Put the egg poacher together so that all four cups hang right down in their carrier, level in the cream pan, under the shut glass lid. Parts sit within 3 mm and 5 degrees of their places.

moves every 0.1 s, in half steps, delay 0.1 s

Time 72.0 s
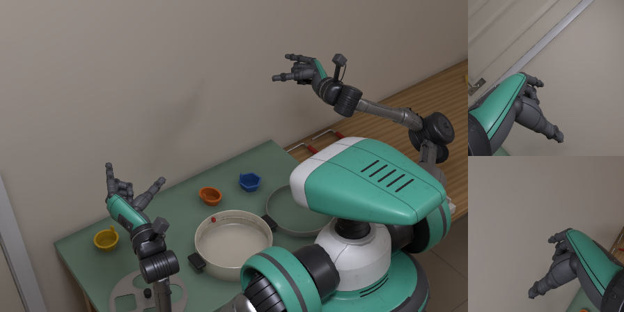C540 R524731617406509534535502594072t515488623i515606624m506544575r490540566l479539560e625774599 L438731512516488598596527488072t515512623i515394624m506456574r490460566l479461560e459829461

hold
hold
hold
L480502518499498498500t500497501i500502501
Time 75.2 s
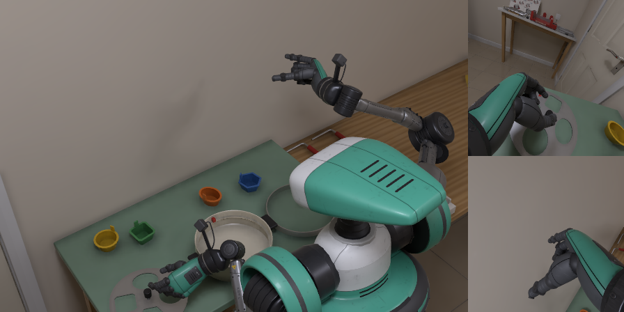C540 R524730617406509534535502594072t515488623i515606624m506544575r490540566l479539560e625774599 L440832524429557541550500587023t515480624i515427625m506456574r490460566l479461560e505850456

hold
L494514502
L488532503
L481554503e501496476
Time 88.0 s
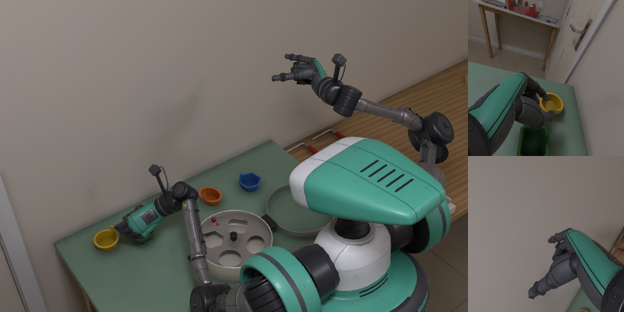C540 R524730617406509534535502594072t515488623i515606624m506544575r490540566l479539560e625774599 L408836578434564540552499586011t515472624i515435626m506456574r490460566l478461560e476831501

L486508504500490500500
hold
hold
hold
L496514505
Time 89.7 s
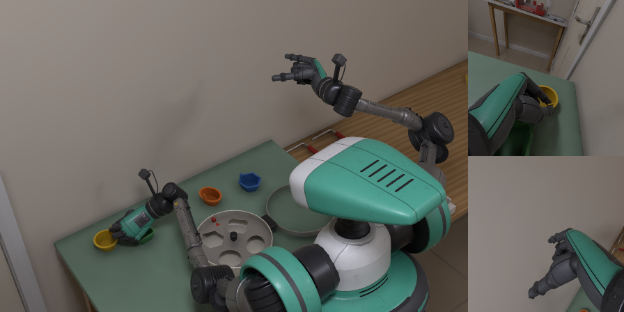C540 R524730617406509534535502594072t515488623i515606624m506544575r490540566l479539560e625774599 L401846583432564536546499589000t515462625i516446626m506456574r490460566l478461560e477823511

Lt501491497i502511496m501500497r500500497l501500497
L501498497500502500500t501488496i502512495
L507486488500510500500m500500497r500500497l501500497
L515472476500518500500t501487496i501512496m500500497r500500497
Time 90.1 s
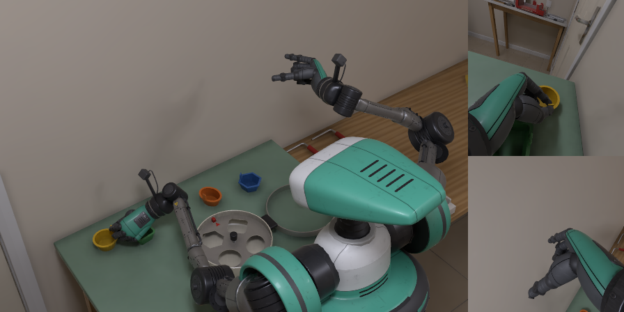C540 R524731617406509534535502594072t515488623i515606624m506544575r490540566l479539560e625774599 L401846583433564537547499588000t515462624i517448626m507456572r490460563l479461557e477825508

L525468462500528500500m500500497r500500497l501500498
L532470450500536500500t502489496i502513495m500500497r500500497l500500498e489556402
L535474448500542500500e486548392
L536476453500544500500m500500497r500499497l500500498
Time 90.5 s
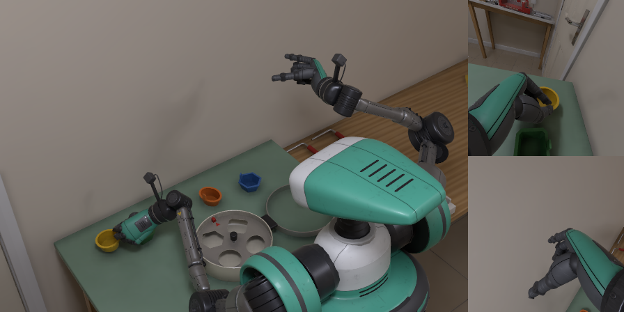C540 R524730617406509534534502594072t515488623i515606624m506544575r490540566l479539560e625774599 L406841576440565548562499579000t515461624i516448626m506456568r490460560l479461555e475834496

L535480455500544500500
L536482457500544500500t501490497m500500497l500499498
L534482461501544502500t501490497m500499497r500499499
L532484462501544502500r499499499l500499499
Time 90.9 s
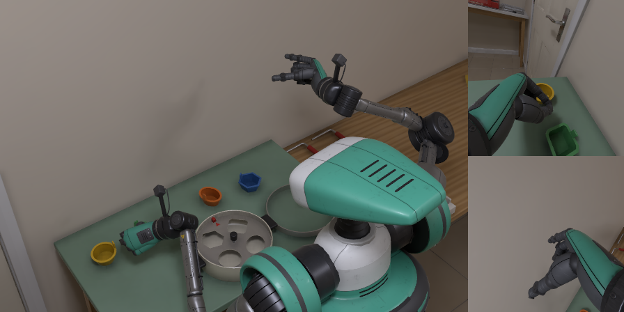C540 R524730617406509534534502594072t515488623i515606624m506544575r490540566l479539560e626774599 L414836567458564564583499556000t515460624i517450625m506456565r490459558l479460553e474840474

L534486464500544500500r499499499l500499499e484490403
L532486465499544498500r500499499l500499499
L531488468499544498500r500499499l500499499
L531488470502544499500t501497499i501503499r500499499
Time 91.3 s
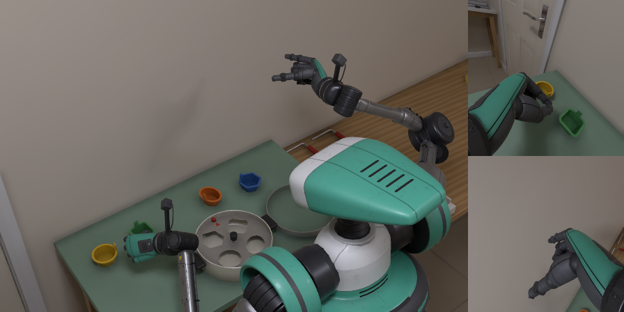C540 R524730617406509534534502594072t515488623i515606624m506544575r490540566l479539560e625774599 L422833559482564575597500523000t515460624i517450625m506455563r490458556l478459551e471837450

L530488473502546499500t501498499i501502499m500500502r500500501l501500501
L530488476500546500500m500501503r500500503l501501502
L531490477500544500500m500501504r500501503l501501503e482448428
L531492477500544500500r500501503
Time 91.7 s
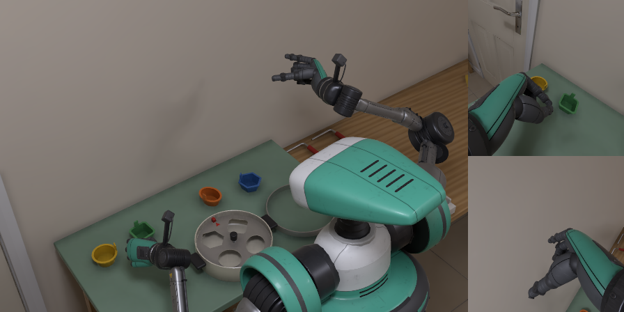C540 R524730617406509534534502594072t515488623i515606624m506544575r490540566l479539560e625774599 L429831554504564577600500495000t515461624i517449625m506455564r490458557l479459552e469831438

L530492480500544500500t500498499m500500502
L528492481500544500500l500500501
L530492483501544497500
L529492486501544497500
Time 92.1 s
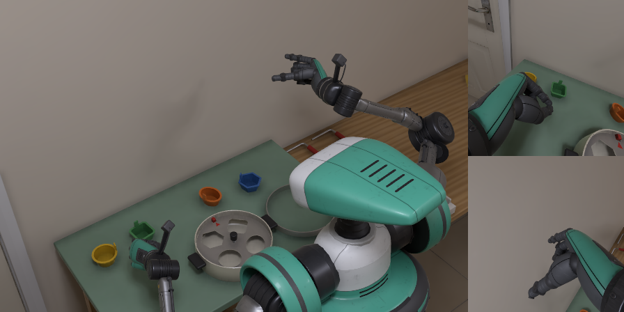C540 R524730617406509534534502594072t515488623i515606624m506544575r490540566l479539560e626774599 L437829550530564571592501461000t515461623i517449625m506456568r490459560l479459554e464816424

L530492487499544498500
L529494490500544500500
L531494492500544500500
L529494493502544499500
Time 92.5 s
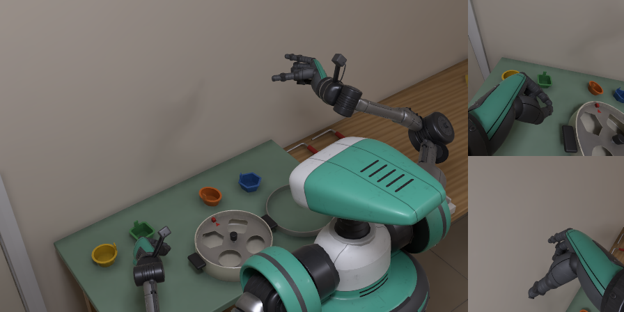C540 R524730617406509534535502594072t515488623i515606624m506544575r490540566l479539560e626774599 L443827547548564560578500437000t515461623i517449625m506456568r490459560l478459555e461808421

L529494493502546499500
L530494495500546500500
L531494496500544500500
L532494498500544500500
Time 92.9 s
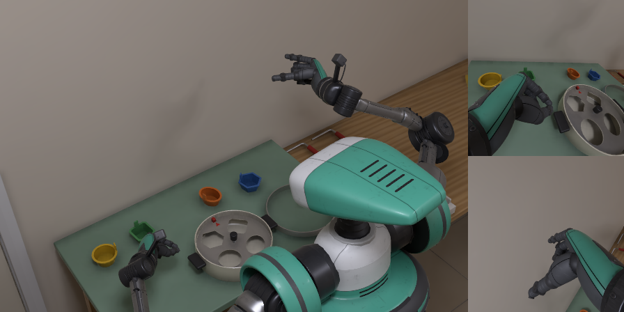C540 R524730617406509534535502594072t515488623i515606624m506544575r490540566l479539560e625774599 L450826545564564542554501416000t515461623i517449625m506456568r490459560l478459555e457806424

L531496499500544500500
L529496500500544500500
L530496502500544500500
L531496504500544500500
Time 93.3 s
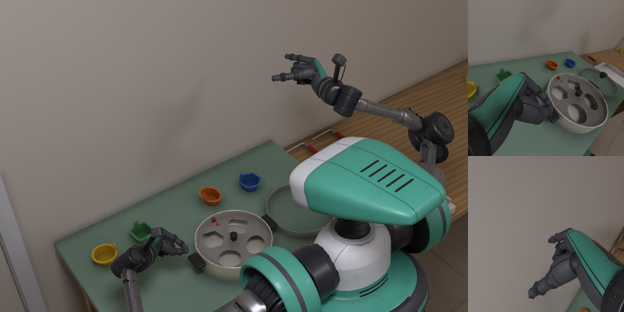C540 R524730617406509534535502594072t515488623i515606624m506544575r490540566l479539560e625774599 L457826544574565520526501403000t515461623i517449625m506456568r490459560l478459555e453808432

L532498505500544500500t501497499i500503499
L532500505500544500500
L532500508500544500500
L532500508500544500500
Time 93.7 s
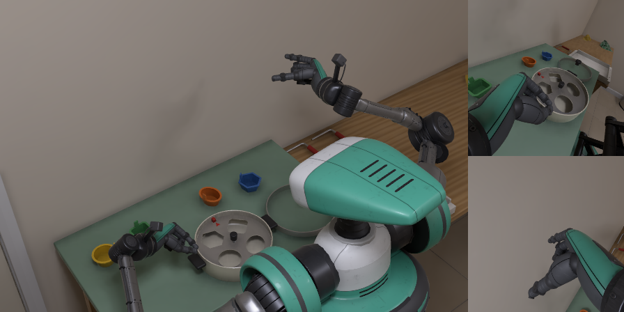C540 R524730617406509534535502594072t515488623i515606624m506544575r490540566l479539560e625774599 L464825544576565496494501400000t515461623i517449625m506456568r490459560l478459555e450813444

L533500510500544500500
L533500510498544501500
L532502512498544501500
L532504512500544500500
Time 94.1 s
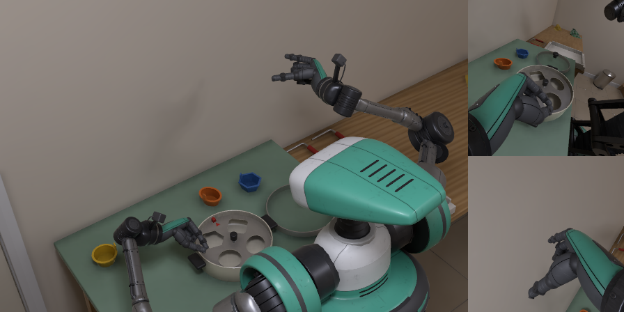C540 R524730617406509534535502594072t515488623i515606624m506544575r490540566l479539560e625774599 L471826546570565469459500409000t515461623i517449625m506456568r490459560l478459555e449817464

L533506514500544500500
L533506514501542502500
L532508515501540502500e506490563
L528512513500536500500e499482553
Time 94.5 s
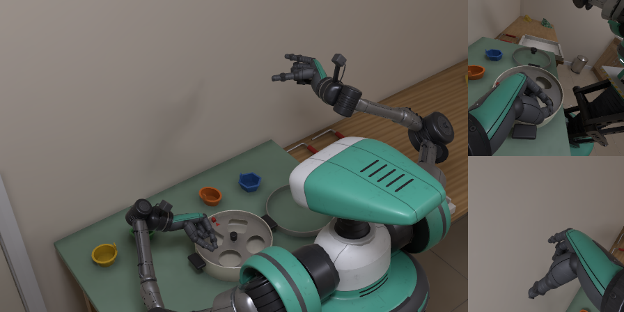C540 R524730617406509534535502594072t515488623i515606624m506544575r490540566l479539560e625774599 L476827547559565452436500423000t515461623i517449625m506456568r490459560l478459555e451818475

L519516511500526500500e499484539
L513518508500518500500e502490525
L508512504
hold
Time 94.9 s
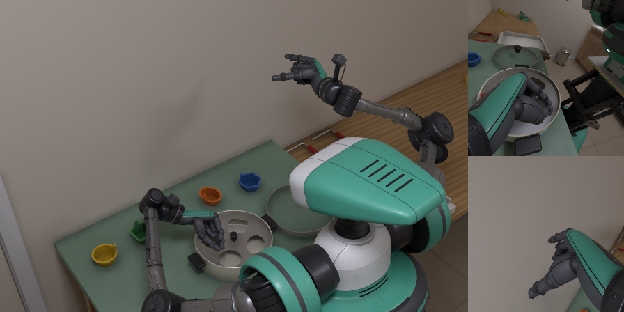C540 R524730617406509534535503594072t515488623i515606624m506544575r490540566l479539560e625774599 L480830550547565441422500438000t515461623i517449625m506456568r490459560l478459555e451815484

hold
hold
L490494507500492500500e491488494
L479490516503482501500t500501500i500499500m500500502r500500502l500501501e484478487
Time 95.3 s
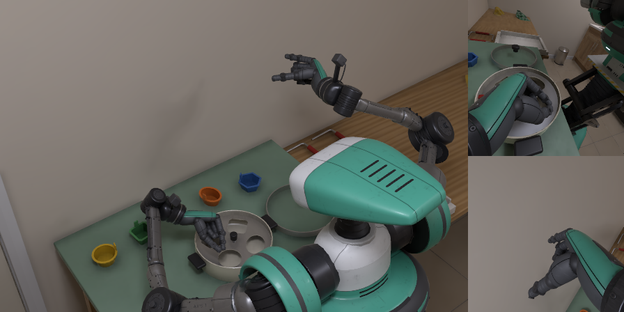C540 R524730617406509534535502594072t515488623i515606624m506544575r490540566l479539560e625774599 L481831550547565440421500439000t515461623i517449625m506456568r490459560l478459555e451815485

L467490522503472501500t500507501i499491501m500500505r500501503l500500502e482480480
L460494524503464501500t500511501i498486501m500500506r500502504l500500502
L458498523503460501500i498488500l500500502
L459498522504460502500t500505500r500500502
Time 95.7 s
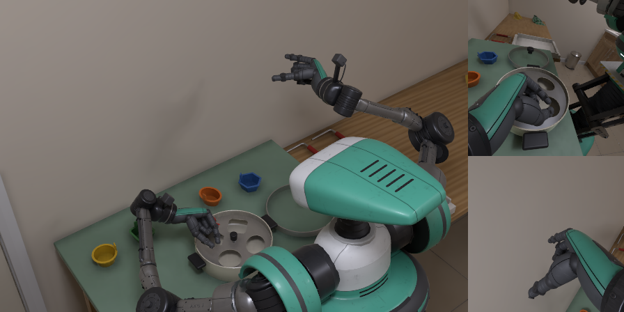C540 R524731617406509534535502594072t515488623i515606624m506544575r490540566l479539560e625774599 L474829555558566453436501423007t515469624i516439626m506456573r490460564l478460557e448811480

L461500521502460503500l500500502
L460500519501460502500r500499501
L460500516501460502500
L461500514501460502500l501501501
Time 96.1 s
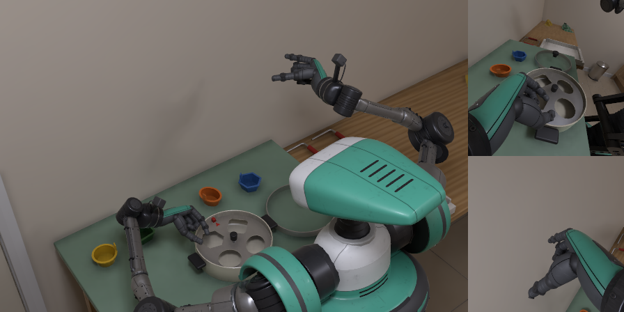C540 R524730617406509534535502594072t515488623i515606624m506544575r490540566l479539560e625774599 L467829559567567469457502410011t515472624i515435625m506456574r490460565l478460559e446811474

L463500512502460503500
L463502512502462503500
L464502511501462502500
L465502509501460502500
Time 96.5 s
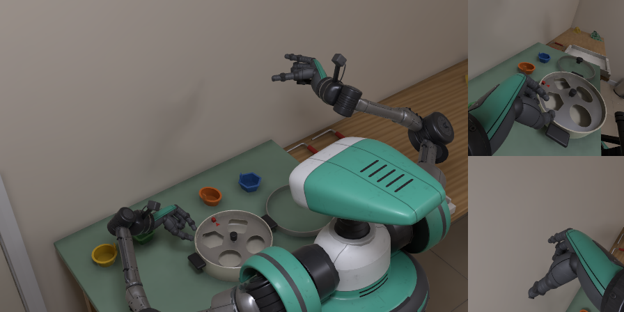C540 R524730617406509534534502594072t515488623i515606624m506544575r490540566l479539560e625774599 L459829563572569490484502401011t515472624i515435625m506456574r490460566l479461559e446810466

L466502506501460502500
L466502506501460502500
L466502506500460500500
L467502505500460500500
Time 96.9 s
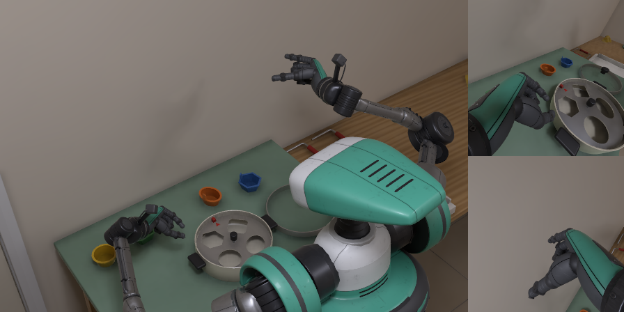C540 R524730617406509534534502594072t515488623i515606624m506544575r490540566l479539560e625774599 L452830566571569511512503401011t515472624i515435625m506456574r490460566l479461559e445809457

L468502502500460500500
L468502502501460502500
L469504501501460502500
L469504501500460500500
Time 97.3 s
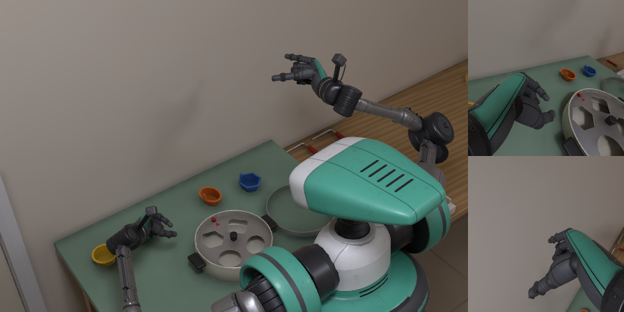C540 R524730617406509534535502594072t515488623i515606624m506544575r490540566l479539560e625774599 L444830567565569530540502408011t515472624i515435625m506456574r490460566l479461559e445806449

L470504498500460500500
L470504498500460500500
L469504496502460499500
L471504495501460497500
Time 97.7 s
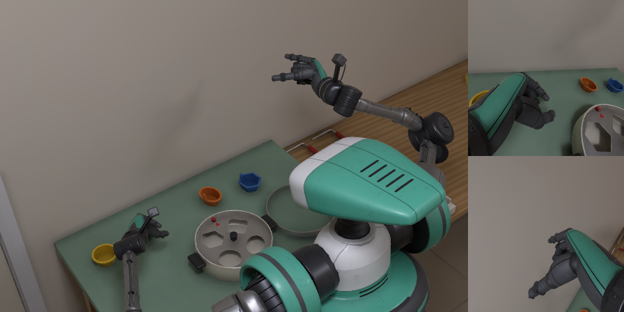C540 R524730617406509534535502594072t515488623i515606624m506544575r490540566l479539560e625774599 L437831568552569550567503426011t515472624i515435625m506456574r490460566l479461559e445800441

L473504496501460497500
L473502496502460499500
L471502495502460499500
L472504494500458500500
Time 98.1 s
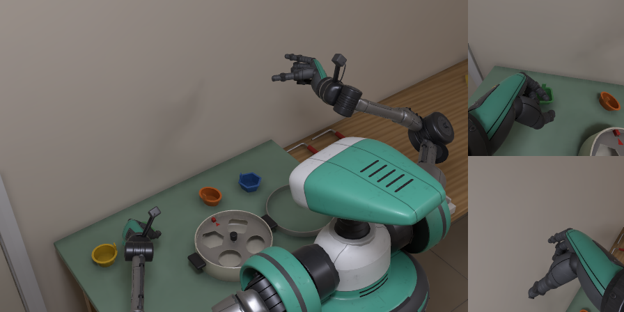C540 R524730617406509534535502594072t515488623i515606624m506544575r490540566l479539560e625774599 L431832567540568562583502444011t515472624i515435625m506456574r490460566l479461559e446800439

L472504494502458499500
L474504493502460499500
L473504491502460499500
L475504490502460499500
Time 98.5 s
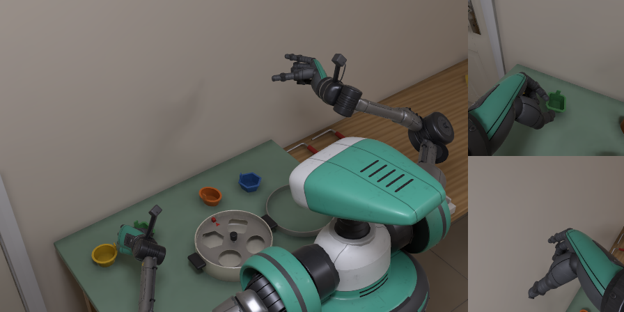C540 R524730617406509534535502594072t515488623i515606624m506544575r490540566l479539560e625774599 L425833566521567571595501470011t515472624i515435625m506456574r490460566l479461559e448805439

L475504490502460499500
L475506490502460499500
L476506489503460501500
L476506489503460501500
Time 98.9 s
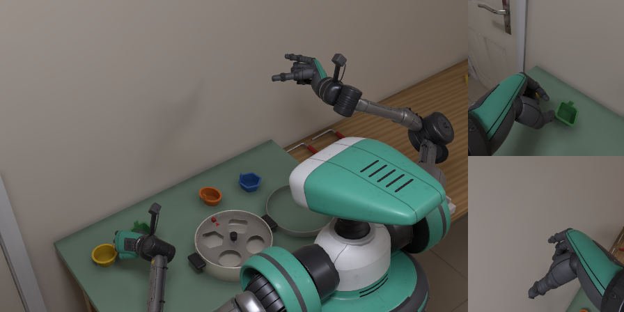C540 R524730617406509534535502594072t515488623i515606624m506544575r490540566l479539560e625774599 L418834564498566575600500502011t515472624i515435625m506456574r490460566l479461559e451814444

L478506488503460501500
L478508488502460499500
L477510487502462499500
L478508488503464501500
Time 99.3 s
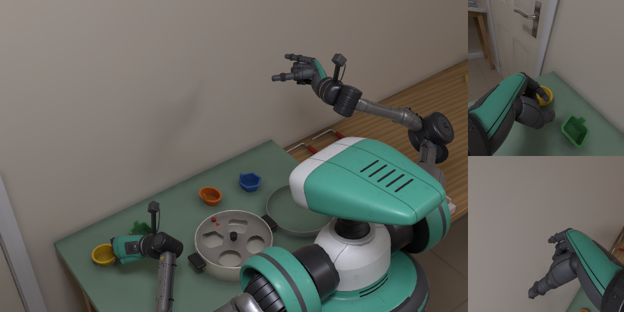C540 R524730617406509534535502594072t515488623i515606624m506544575r490540566l479539560e625774599 L413835561480564574596500527011t515472624i515435625m506456574r490460566l479461559e454820449

L482508490501470502500e507516529
L487510494500478500500
L492506496
L497502499500496500500
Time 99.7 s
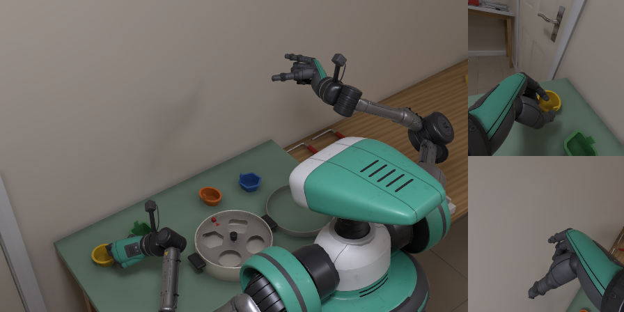C540 R524730617406509534535502594072t515488623i515606624m506544575r490540566l479539560e625774599 L408837559464564568588499548011t515472624i515435625m506456574r490460566l479461559e455824455

hold
L500500500
L500502500
L496512508
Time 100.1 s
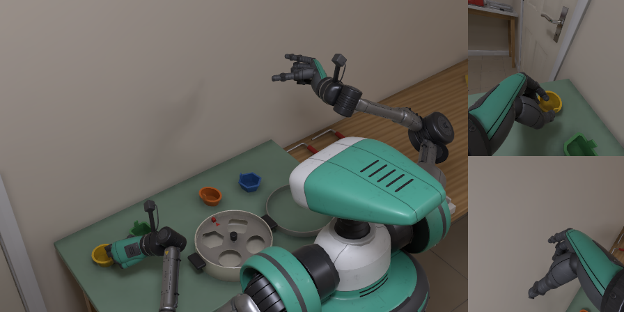C540 R524730617406509534535502594072t515488623i515606624m506544575r490540566l479539560e625774599 L408838559463564568588499548011t515472624i515435625m506456574r490460566l479461559e455824456

L491522515500502500500
L487528520
L487530520t500498500i500502500
L490526518t500495500i500504500
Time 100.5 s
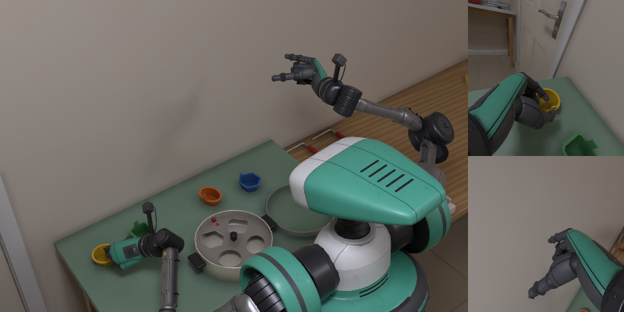C540 R524730617406509534535502594072t515488623i515606624m506544575r490540566l479539560e625774599 L405843563464564568588499548011t515472624i515435625m506456574r490460566l479461559e457826459

L493518514i500504500
L497510507t500496500i501505500
Lt500496500i501505500
Lt500496500i501505500
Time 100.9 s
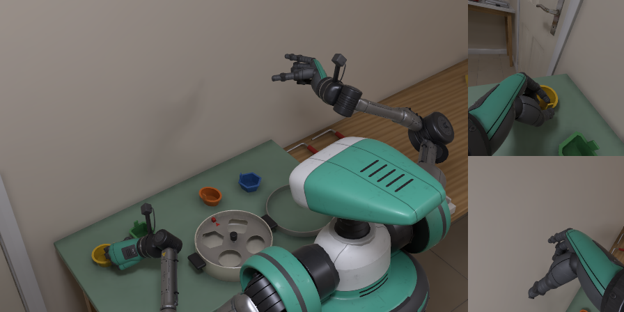C540 R524730617406509534535502594072t515488623i515606624m506544575r490540566l479539560e625774599 L404846564464564568588499548002t515466624i516441625m506456574r490460566l479461559e457827461

Lt500496500i500505500
Lt500496500i500505500
Lt500496500i501505500
Lt500500499i500502500
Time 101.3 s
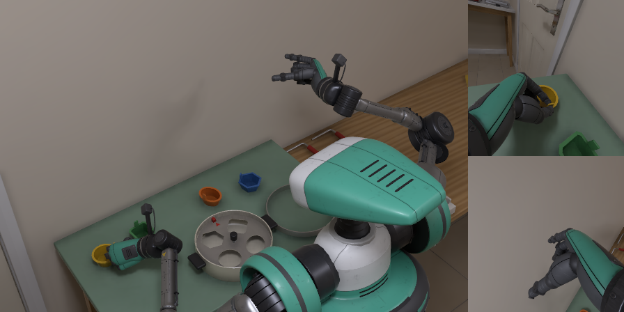C540 R524730617406509534535502594072t515488623i515606624m506544575r490540566l479539560e625774599 L404846564464564568588499548000t515462624i516445626m506456574r490460566l479461559e457827461

L500500500t500496498i501506497m500500499
L501498502500502500500t501491497i502509496m500500497r500500497l500500497
L503486505500508500500t502487496i502509496
L507474507500516500500t502486496i501506497m500500497r500500497l501500497
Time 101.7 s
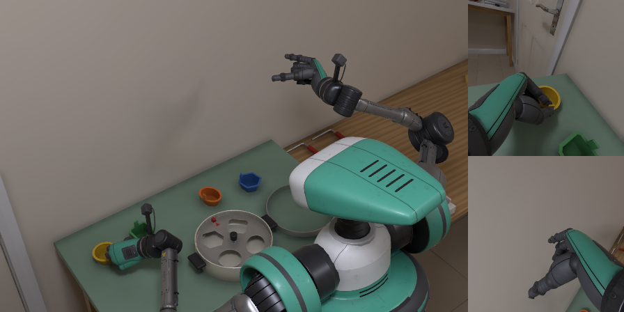C540 R524730617406509534535502594072t515488623i515606624m506544575r490540566l479539560e625774599 L405846565464564568588499547000t515464624i517450625m506456572r490460564l479461558e457827461

L513470508500524500500t501487496i500506497m500500497r500500497l501499498
L518472512500532500500m500500497r500500497l501499498e482472469
L520474513500536500500i501506497m500500497r500500497l500500498e480468465
L522476512500538500500t502488496i501506497m500500497r500500497l500500498
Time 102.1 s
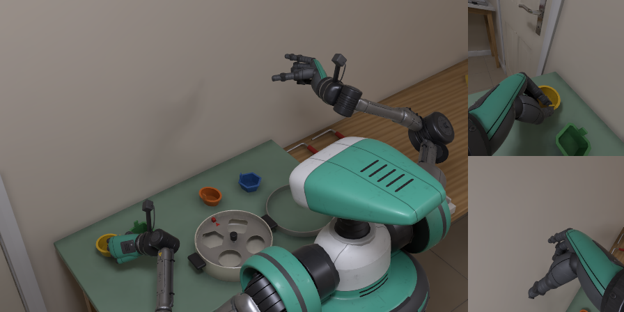C540 R524730617406509534535502594072t515488623i515606624m506544575r490540566l479539560e625774599 L408840567478564574596500529000t515464624i517450625m506456568r490460560l479460555e455824457

L523482509500540500500
L523482509502540499500i501506497m500500497r500499498l500499498
L523484509500538500500
L523484506500538500500
